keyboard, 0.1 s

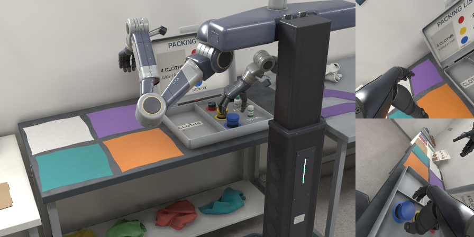R 196 828 1695, -5 99 15, -96 -1 -26, 64, tips 15 7 125, 24 86 125, 6 86 125, -9 40 66, -21 39 60. L -174 631 1643, 5 100 2, 43 0 -90, 96, tips 15 11 123, 21 -105 124, 4 -106 125, -12 -106 122, -28 -104 102. Base. Camera 924, -2 45 89, 100 3 0

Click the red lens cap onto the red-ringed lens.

R> d2 r6 w4 x1 L> a2 w5 i1 l2 little 0 1 0
